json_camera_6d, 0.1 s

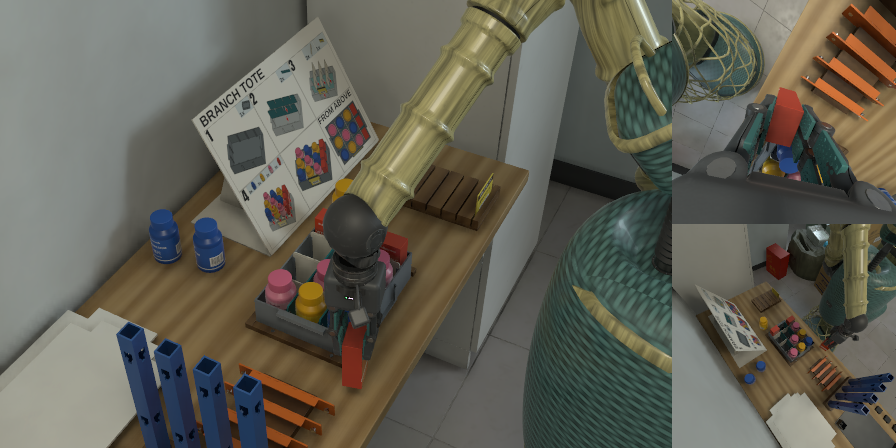R 29 173 1363, 2 74 68, -97 -15 18, 31. Base. Camera 1187, -1 -74 -67
{"arm": {"position": [0.029, 0.173, 1.363], "rotation": [-0.233, 0.659, -0.715, -0.972, -0.146, 0.182], "gripper": 0.031}, "base": [0.000, 0.000, 0.000]}

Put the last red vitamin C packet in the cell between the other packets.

{"arm": {"position": [0.029, 0.130, 1.351], "rotation": [-0.065, 0.674, -0.736, -0.998, -0.033, 0.058], "gripper": 0.030}, "base": [0.000, 0.000, 0.000]}
